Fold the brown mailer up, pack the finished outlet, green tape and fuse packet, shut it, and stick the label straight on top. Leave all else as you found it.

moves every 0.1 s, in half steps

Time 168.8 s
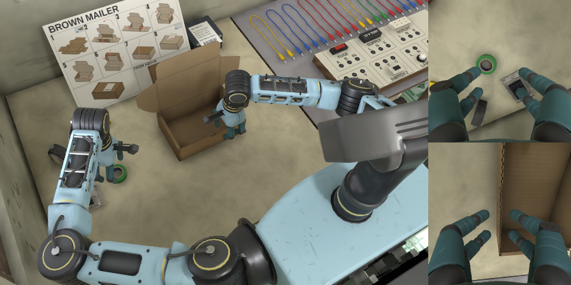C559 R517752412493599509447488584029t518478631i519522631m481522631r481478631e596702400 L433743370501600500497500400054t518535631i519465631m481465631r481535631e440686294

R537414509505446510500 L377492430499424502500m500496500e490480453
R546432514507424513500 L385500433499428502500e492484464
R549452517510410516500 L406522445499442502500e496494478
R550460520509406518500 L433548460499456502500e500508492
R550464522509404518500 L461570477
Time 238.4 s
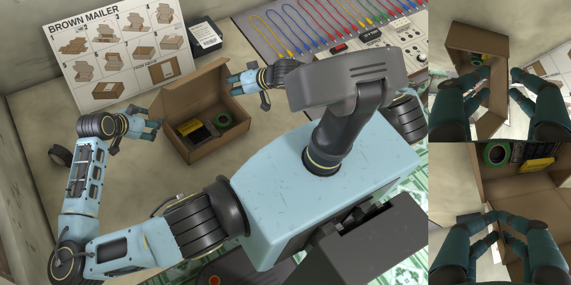C559 R519734437442571541425474439000t518493629i519503627m481506629r481493629e626708410 L460734402544572554421501562029t518523631i519477631m481477631r481523631e438705296

L493496502499518504500
hold
hold
hold
L500498500t500499500i500501500m500501500r500499500
R501500498 L495498509498494499500t500498499i500504499m500504499r500496499
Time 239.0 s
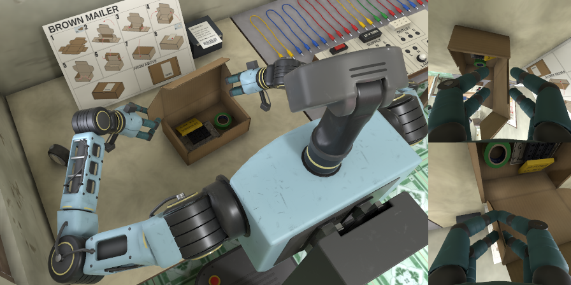C559 R519734437442571541425474439000t518493629i519503627m481506629r481493629e626708410 L460734403546573551425501566029t518523631i519477631m481477631r481523631e438705299

R501502498 L491500516498490499500t500493498i500511497m500512497r500489497
L490500520498490499500t500488497i500518494m500519494r500482494
R503500499 L490500518498490499500t500498501i500502501m500502501r500498501
L496498513t500501501i500500501m500500501r500500501
L501498509t500495499i500508498m500507498r500492498
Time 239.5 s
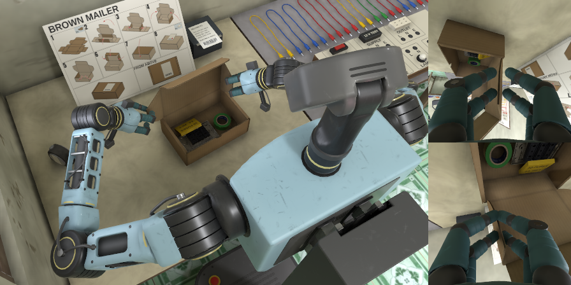C559 R519734437442571541425474439000t518493629i519503627m481506629r481493629e626708410 L457734407543573553421502562013t518516630i519487629m481488629r481514629e438706302

L505498506t500501501i500496502m500495502r500503502
Rm500475483 L505498504m500494502r500505502
Lr500508503
Lr500504501
hold
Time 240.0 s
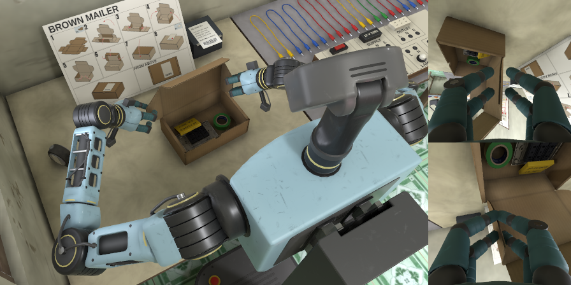C559 R519734437442571541425474439000t518493629i519503627m481506629r481493629e626708410 L458734408543573553421502561017t518517631i519484631m481484631r481517631e438706303

Lt500495500i500505500m500504500r500495500
Lr500495500
Lt500495500i500505500m500505500r500495500
Lt500495500i500505500m500505500r500495500
Lt500495500i500505500m500505500r500495500
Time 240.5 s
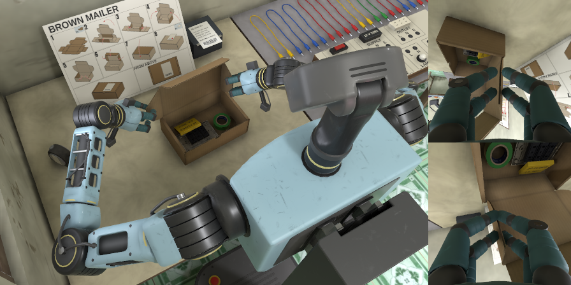C559 R519734437442571541425474439000t518493629i519503627m481506629r481493629e626708410 L458734408543573553421502561004t518510631i519490631m481489631r481511631e438706303

Lt500495500i500505500m500505500r500495500
Lt500495500i500505500m500505500r500495500
Lt500498500i500502500m500503500r500499500
Lt500495497i500508496m500508496r500491496
Lt500498498i500505497m500504497r500494497
Lr500495497
Lm500504498
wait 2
R501502498 L501502498
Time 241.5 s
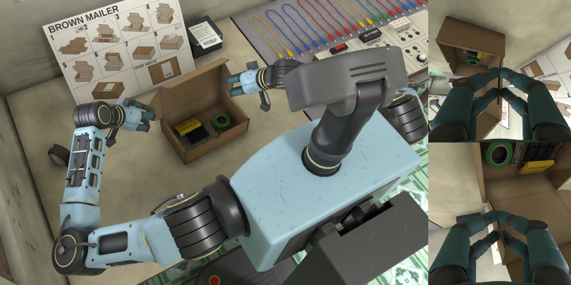C559 R519734437442571541425474439000t518493629i519503627m481506629r481493629e626708410 L458734408543573553421502561000t518507631i519494631m481492631r481508631e438706303

R501504498 L501504498
hold
hold
hold
hold
R499498502496500499500 L507502498498484499500
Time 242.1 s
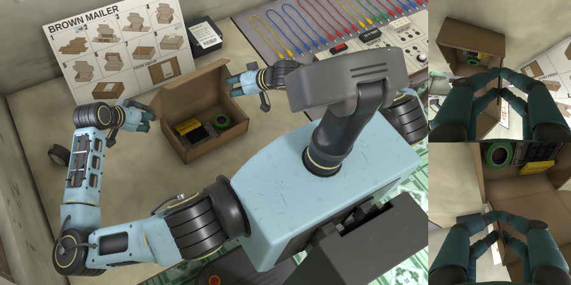C559 R519735437442570541425474439000t518493629i519503627m481506629r481493629e626709410 L458734407543573553421502561000t518507631i519494631m481492631r481508630e438706303

R499498504492500498500 L514502496497468497500i500503498
R496496507489502495500 L523500493492452493500
R495494509489502495500 L532498491488442490500
R495494511488500492500 L540496494487434488500
R495492509487500494500 L543494497487430489500
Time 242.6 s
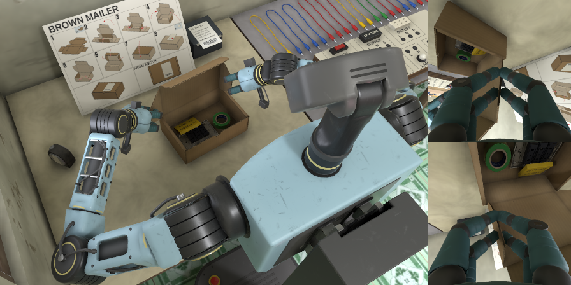C559 R518734438445575537424473441000t518493629i519503627m481506629r481492629e623708412 L462734407527575560406509532000t518506630i519493630m481492631r481508630e439707299

R496492507489500495500 L547492502487428489500
R496492505491500495500m500477485r500525484 L548490507488428490500
R496494505493498496500 L549490511490428493500e544552562
R497494503495498496500 L548492515493428496500
L536494511496448499500
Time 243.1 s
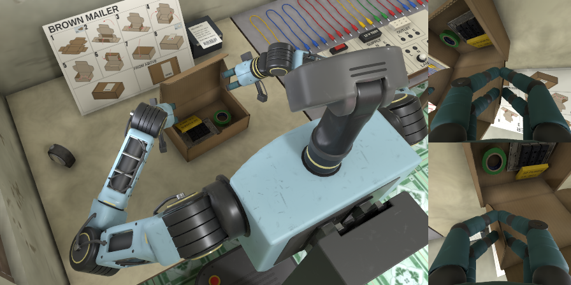C559 R517733440448579532423473443000t518493629i519503627m481506629r481492629e620707414 L470733408500579561403516480000t518506630i519493630m481493630r481509631e445715307

R501498498498500499500 L523494507498470499500
L510496501
R499498496t500513493i500482488m500477486r500524485
Rt500507496i500491494m500485492r500516491
R501498498500500500500t500501499i500500499m500494497r500507497 L501498498500500500500
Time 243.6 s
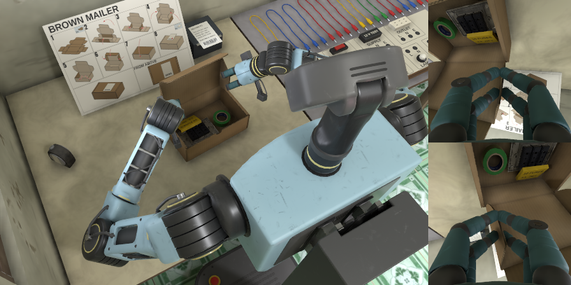C559 R517733440449580531423473443000t518493629i519503627m481506629r481492629e619707414 L472733409493580560407516467000t518506630i519493630m481493630r481509631e448718311

Rt500495501i500507502m500501500r500499500 L511500504500484500500
R503498497r500501500 L524500510500464500500
Rt500498501i500504501m500499500r500503499 L534500517499448502500
R503498497t500508497i500490495m500487494r500515493 L537498522499440502500
Rt500516492i500478487m500477486r500526485 L535498523499444502500r500494498
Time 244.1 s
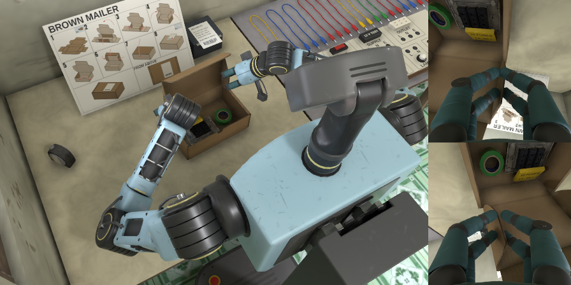C559 R517733440449580531422473443000t518491629i519507628m481507629r481489630e620707414 L476733412478580556417515446000t518506630i519493630m481493630r481509631e455722320

Rt500516492i500477486m500476485r500528483 L529498522501452503500
Rt500509495i500486492m500481489r500522488 L519498514501466503500
Rt500502499i500495498m500490495r500513494 L511498505
Rt500496502i500505502m500499500r500503499
Rt500495503i500507503m500502501r500501500
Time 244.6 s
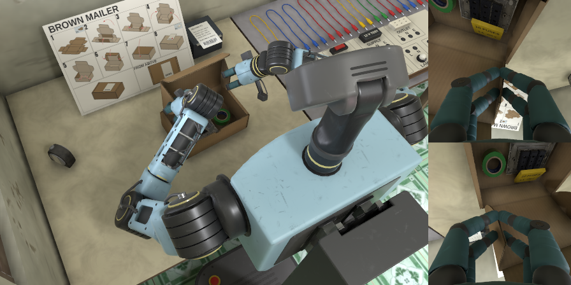C559 R518733440449580531422473443000t518492628i519505627m481506629r481490630e620707414 L480733415465580549432515428000t518506630i519493630m481493630r481509631e462723329

hold
Rt500503499i500496499m500493497r500510496
Rt500512494i500483491m500482490r500521489
Rt500517490i500475485m500475484r500528483
Rt500513492i500480487
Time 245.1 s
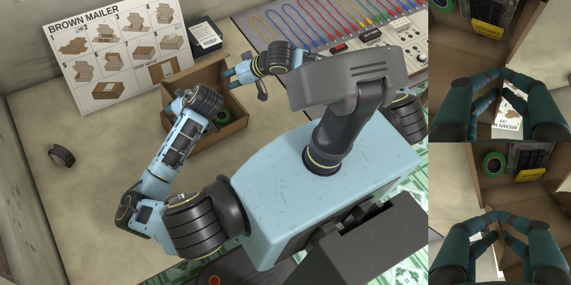C559 R518733440449580531422473443000t518494628i519504627m481506629r481491629e620707414 L480733415465580549432515428000t518506630i519493630m481493630r481509631e462723329

Rt500508496i500487493m500482490r500520489
Rt500501499i500497498m500491495r500511495
Rt500495502i500506502m500501500r500501499
Rt500494502i500508503m500501500r500501500
Rt500496502i500505502m500499500
Rt500507497i500491495m500487494r500515493
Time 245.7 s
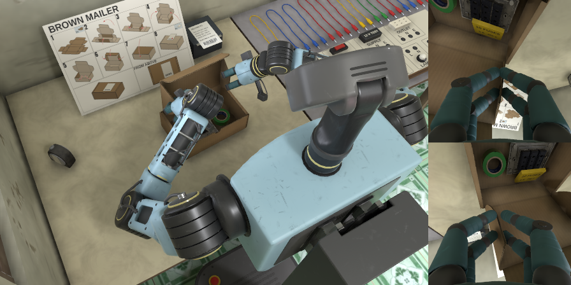C559 R518733440449580531422473443006t518488630i519510629m481508630r481489630e620707414 L480733415465580549432515428000t518506630i519493630m481493630r481509631e462723329

Rt500516492i500478487m500477486r500525485
Rt500516491i500477486m500476484r500527483
Rt500509496i500487493m500481489r500521488
Rt500502500i500496499m500490495r500512495
Rt500495502i500506502m500500499r500503499 Li500504499
Rt500494502i500508503m500502500r500501500
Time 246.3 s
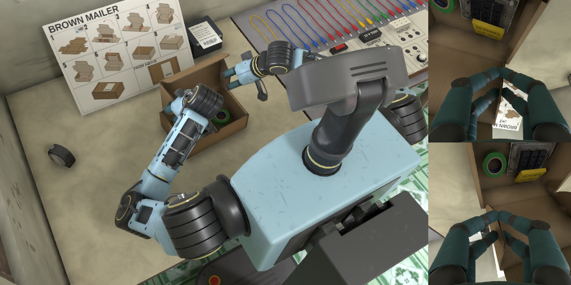C559 R518733440449580531422473443000t518492629i519505627m481507629r481491630e620707414 L480733415465580549432515428000t518506630i519493630m481493630r481509631e462723329

Rm500501500r500501500
Rt500503499i500496499m500493497r500508497
Rt500513494i500482491m500481490r500520489
Rt500518491i500475485m500475484r500527483
Rt500513493i500481488m500477485r500525484
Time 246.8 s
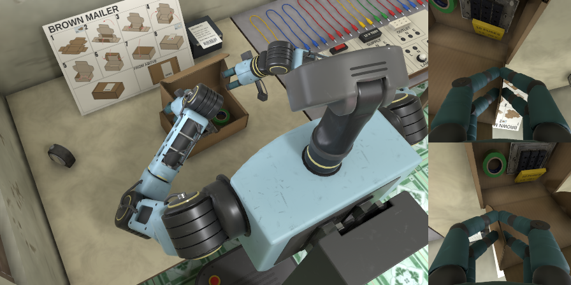C559 R518733440449580531422473443000t518493627i519504626m481506629r481492629e620707414 L480733415465580549432515428000t518506630i519493631m481493630r481509631e462723329

Rt500506497i500491495m500485492r500516491
Rt500499501i500501501m500494498r500507498
Rt500494503i500508504m500502501r500500501
Ri500507503
Rt500498501i500504501m500499499r500503499
Rt500508496i500489494m500487493r500515492
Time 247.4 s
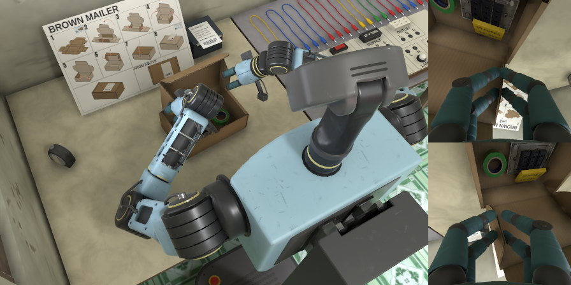C559 R518733440449580531422473443006t518488630i519510629m481508630r481490630e620707414 L480733415465580549432515428000t518506630i519493631m481493630r481509631e462723329

Rt500516492i500477487m500477486r500525485
Rt500516491i500477486m500475484r500527483
Rt500509495i500486492m500481489r500521488
Rt500502499i500496498m500490495r500512495
Rt500496502i500505502m500499500r500502499 Lt500499499
Rt500494502i500508503m500501500r500500501
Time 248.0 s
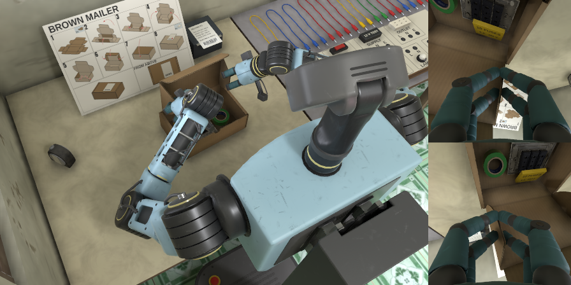C559 R518733440449580531422473443000t518492628i519505627m481507629r481491629e620707414 L480733415465580549432515428000t518507630i519493631m481493630r481509631e462723329

Rt500496502m500501500r500501500
Rt500503499i500497499m500493497r500509496
Rt500513494i500483491m500482490r500520489
Rt500517491i500475485m500475484r500527483
Rt500512493i500481488m500477485r500525485
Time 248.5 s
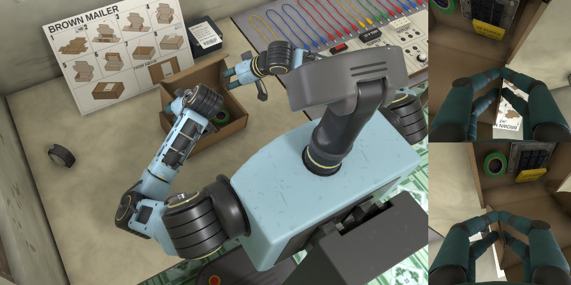C559 R518733440449580531422473443000t518494627i519504626m481506629r481492629e620707414 L480733415465580549432515428000t518507630i519494631m481493630r481509631e462723329

Rt500505498i500491495m500485492r500516492
Rt500499501i500500501m500494498r500507498
Rt500494503i500508504m500501501r500500501
Ri500507503 Lt500498500
Rt500498501i500504501m500499499r500502499 Lt500497500
Rt500508496i500489494m500487493r500514493
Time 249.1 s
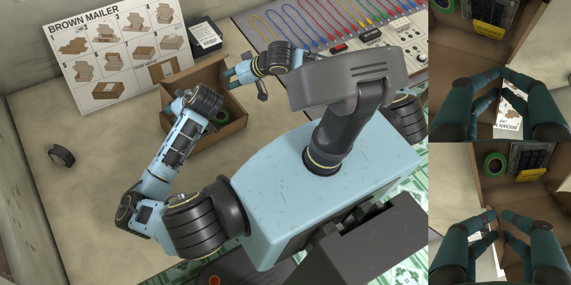C559 R518733440449580531422473443005t518489630i519510629m481508630r481490630e620707414 L480733415465580549432515428000t518507631i519494631m481493630r481509631e462723329

Rt500516492i500477487m500477486r500525486 Lt500497499
Rt500516491i500477486m500475484r500526484
Rt500509495i500486492m500481488r500520488 Lt500498499
R499498496502498501500t500502499i500496498m500489495r500511495 L501498496502500501500
R502504492507498504500t500496502i500505502m500499499r500502499 L504504493507500504500
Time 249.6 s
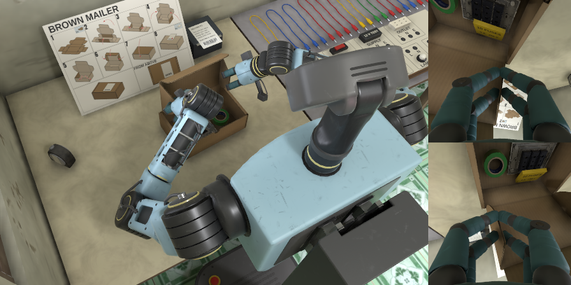C559 R518733440449580532423473443000t518492628i519505626m481507629r481492629e620707414 L480733415465579550432515428000t518507631i519494631m481493630r481509631e462723329

R506510487514500509500t500494502i500508503m500501500r500499500 L508510488514500509500
R512518481522500515500i500506503 L512518481523500513500
R514522475529500520500t500505498i500493497m500489495r500511495 L516524476528500517500
R517526472533500521500t500515493i500480489m500478488r500522488 L517528474533500521500
R515530471535500521500t500517491i500476485m500475484r500526484 L517532474535500521500
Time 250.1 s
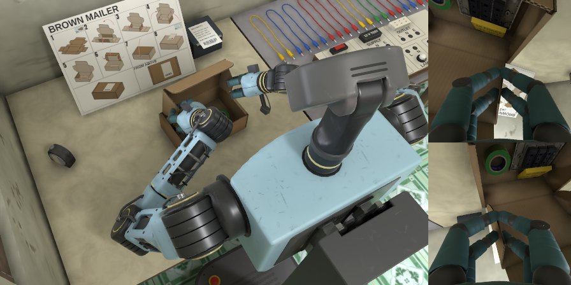C559 R520737437440567545425475438000t518493627i519504626m481506629r481492629e628709409 L482737411456565562430520431000t518507631i519494631m481493630r481509631e461725321

R515530473533500521500t500510495i500484491m500479488r500522488 L516532476533500521500i500503498
R512530476533498521500t500503499i500494497m500488494r500513494 L513532477531502520500
R512530481535496521500t500497502i500503502m500497499r500504499 L507532477533512523500
R513530485537494522500t500494503i500508503m500501501r500500501 L500532479531526527500t500499499
R514530490540492521500t500495502m500501500 L494530479530540530500
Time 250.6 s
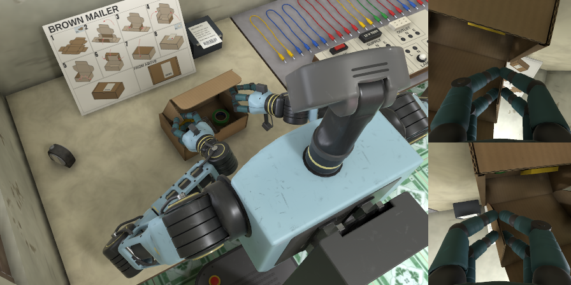C559 R523742433431543558430480431003t518489630i519509628m481508630r481491630e636713398 L483743407453540579422522442000t518507630i519493630m481493630r481509631e458726310

R513526493540490519500t500501500i500499500m500495498r500505498 L488526479526550531500
R511522497537488516500t500511495i500485493m500483491r500517491 L484522483520554531500
R511516499531488514500t500518490i500475484m500474483r500527483 L484516484514552528500
R506510500520492508500t500514492i500479487m500476484r500526484 L487510489509538519500t500498499
R504506499t500507497i500489494m500483491r500518491
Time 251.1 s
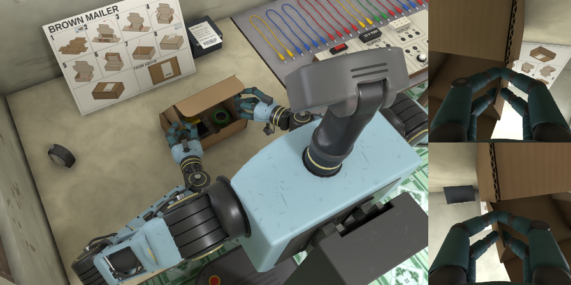C559 R524746433423523559437489423000t518494627i519504626m481506629r481492629e640716388 L481746405476522595404511473000t518507630i519493630m481492631r481508631e446715298

Rt500506497i500490495m500485491r500516491
Rt500512494i500481489m500476485r500525485
Rt500513493i500481488m500476484 L500500500
hold
Rr500524485
hold
Rt500514493i500480488 Lt500498500i500504499
Rt500513493i500481488
Rt500507497i500490495m500484491r500516492
Ri500489494r500517491
Rt500513493i500481488m500476484r500524485
hold
Rt500514493
Ri500481488
Ri500480488
hold
Lt500499499i500503499m500503499r500496499
Lt500503500i500497500m500498500r500501500
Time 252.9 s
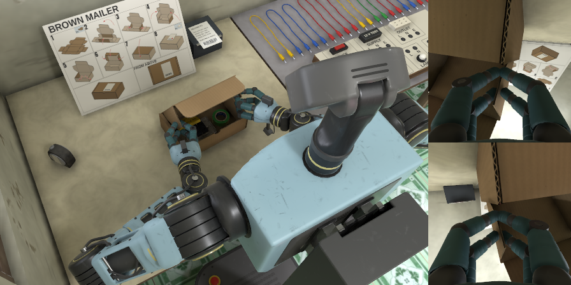C559 R525746433423522560437489423000t518493628i519504627m481506629r481493629e640717387 L481746404478522595404511475000t518507631i519493631m481492631r481508631e445714297

Lt500508500i500492500m500493500r500507500
Lt500509500i500490500m500492500r500508500
Lr500508500
Lr500505500
Lr500503500
Rt500511495i500485491m500480488r500520489 Lr500501500
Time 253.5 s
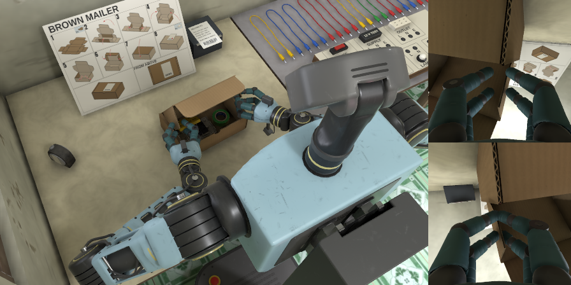C559 R525746433423522560437489423000t518493628i519504627m481506629r481493629e640717387 L481746405478522595404510475017t518517631i519483631m481483631r481518631e445714297

Rt500514493i500481488m500476485r500524485 L502498492r500499500
Ri500480488 L511496472
L521494448499498497500
L522492429494492486500
L513490426486484471500t500504500i500496500m500496500r500503500
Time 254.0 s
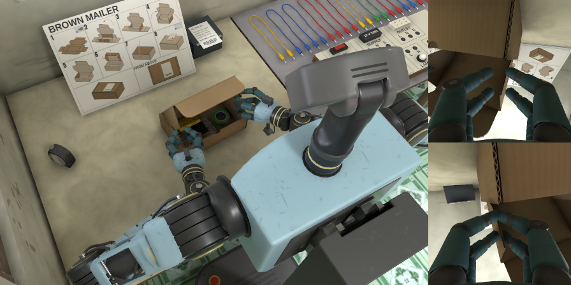C559 R525746433423522560437490423000t518493628i519503627m481506629r481493629e640717387 L484745396477525594405514473017t518517631i519483631m481483631r481517631e445713293

L490488446478474449500
L467488471471466432500
L453488489466460422500
L449488497463458417500t500504500i500496500m500496500r500504500
L451484497461454417500e467460519
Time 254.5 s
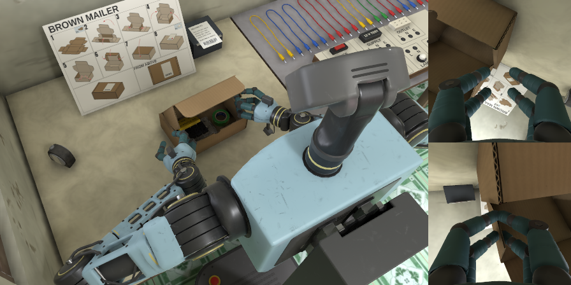C559 R525746433423522560437489423000t518493628i519503627m481506629r481493629e640717387 L476744391475557578432547444028t518522631i519478631m481478631r481522631e441708290

L454478498462450421500e472466529
L468464503461440431500e487494557
L481452507458432441500t500504500i500496500m500496500r500504500
L491442508454428446500
L495438509451426449500
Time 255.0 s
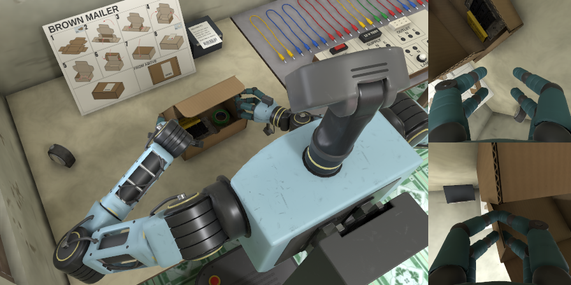C559 R525746433423522560437489423000t518493628i519503627m481506629r481493629e640717387 L470737391481586547491546412038t518527631i519473631m481473631r481527631e439707302

L493438508451426449500e516506624
L499434510452428452500t500504500i500496500m500496500r500504500e500470620
L521418519459434462500r500504500e494440626
L547404531466442475500e501420632
L571402547479454487500e513408634
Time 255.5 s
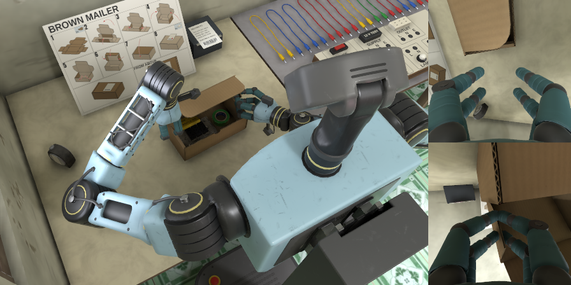C559 R525746433423522560437490423000t518493628i519503627m481506629r481493629e640717387 L474721395494599513544514411045t518531631i519470631m481470631r481531631e440702327

L586412560493466496500t500504500i500495500m500495500r500505500e524402625
L594438575510480507500i500495500m500495500e529404608
L596464589523492513500e536406593
L595482597532498518500e548408586
L591490598534500519500e554412576
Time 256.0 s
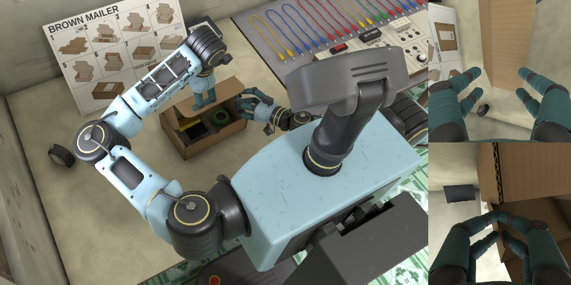C559 R525746433423522560437490423000t518493628i519503627m481506629r481493629e640717387 L494711413485597520553525419054t518535631i519465631m481465631r481535631e446682351

L580492586532500518500e559438565
L563494568527502515500e552462548
L539496542518502508500
hold
hold
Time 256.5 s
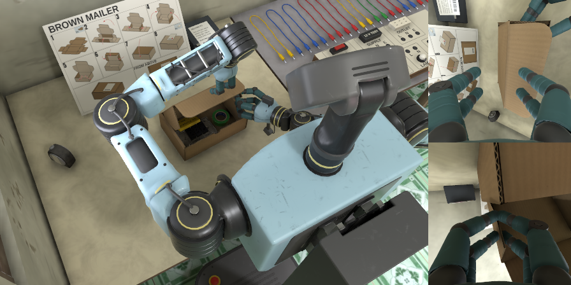C559 R525746434423522560437490423000t518493628i519503627m481506629r481493629e640717387 L504710424477592533550540423054t518535631i519465631m481465631r481535631e456673360

hold
hold
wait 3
L497500497
hold
hold
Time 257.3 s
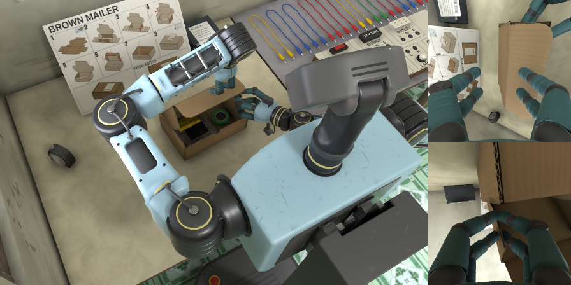C559 R525746434423522560437489423000t518493628i519503627m481506629r481493629e640717387 L504710424478591534550541423054t518535631i519465631m481465631r481535631e456673360

hold
Rt500516491i500478485m500474482r500526483 L499508496493500496500t500499500i500502500m500502500r500498500
Rt500517490i500476484m500472480r500528481 L499520496486500491500t500495500i500508499m500508499r500492499
Rt500518490i500476483 L499528496481500488500t500498500i500504500m500504500r500496500
L501530496479500485500t500501500i500499500m500499500r500501500
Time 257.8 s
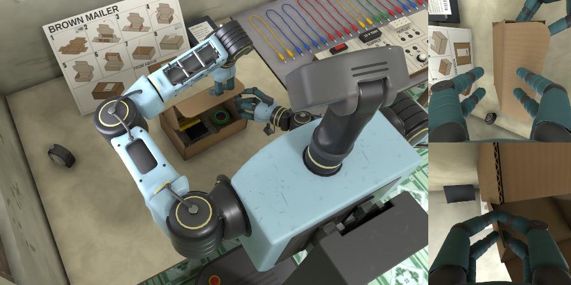C559 R525746434423522560437489423000t518493628i519503627m481506629r481493629e640717387 L504713424482595527552532421046t518532631i519469631m481469631r481530631e456675360

L499530496478500485500t500502500
Rm500471480r500528481 L499530496478500485500
L499528497478502485500
L498526499478500485500
L497522501479500487500
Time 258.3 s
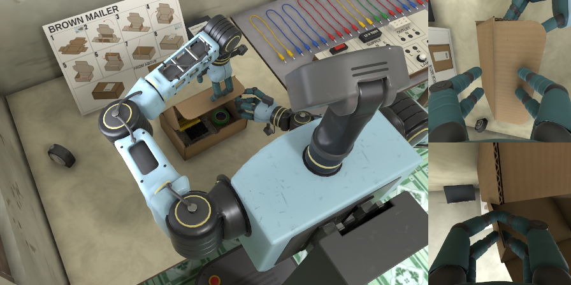C559 R525746433423522560437490423000t518493628i519503627m481506629r481493629e640717387 L504719424493599510554512417051t518534631i519466631m481466631r481533631e458678361

L496522501479500487500
L496524501479500487500
R499498497 L496524501479500485500
L495528503483500488500r500501500
L495530503488500492500t501501501r500501501
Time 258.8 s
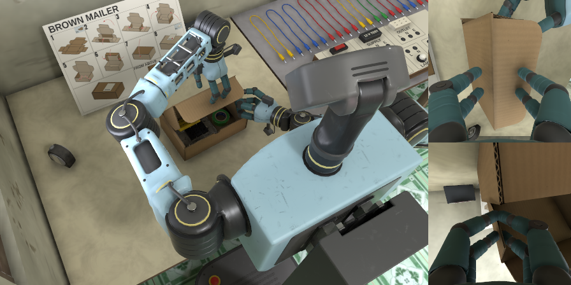C559 R525746433423522560437490423000t518493628i519503627m481506629r481493629e640717387 L503725424503600495554494416051t518534631i519466631m481466631r481534631e461681363

L497526501
hold
L499506497r500501500
hold
Lt499499500
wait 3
Lr500499500
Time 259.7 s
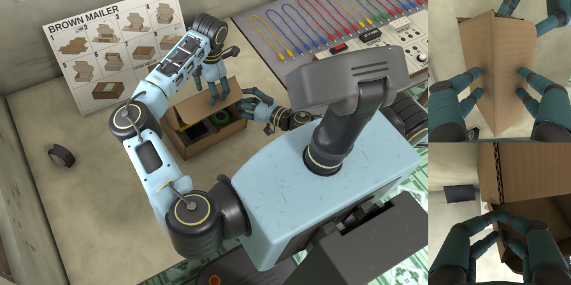C559 R525746434423522560437490423000t518493628i519503627m481506629r481493629e640717387 L504727425504600493554492416052t518534631i519466631m481466631r481535631e462682363

R497498497
hold
Lt500499499
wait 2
Rt500509496i500487493m500484492r500515492 L499504497504500501500r500499500
R502498492t500499500i500499500m500499500r500501500 L499510497506500502500
R518496476t500498500i500502500m500502500r500498500
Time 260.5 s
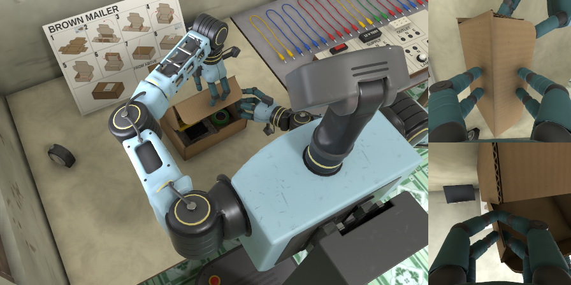C559 R525746433423522560437489423000t518492629i519504628m481507630r481492629e640717387 L503728425504600494554493416051t518534630i519466631m481466631r481534631e462682363

R538494459t500497500i500503500m500503500r500497500
R567494454 Lt500500501
R586494466i500502500
R596498507492502504500m500500499
R591500545483504507500t500497501i500505502m500503500r500498501e551414518
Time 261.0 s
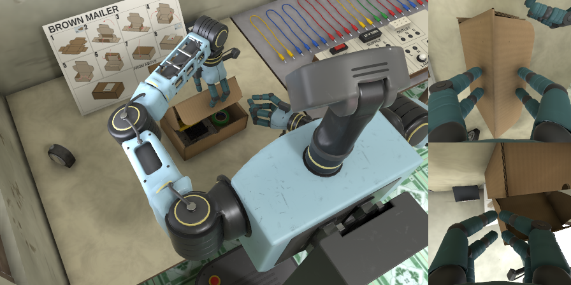C559 R538745428423523559437488423001t518489629i519507628m481510630r481489629e652707383 L504728424504600495554494416051t518534631i519466631m481466631r481534631e462683362

R559502565459510518500t500496502i500507503m500504501r500496502e528434532
R523502566435516528500m500504501
R498500560416520533500t500497501i500505502m500503501r500497501 Lt501500500
R487500557410522535500
R478498552410528535500r500498500
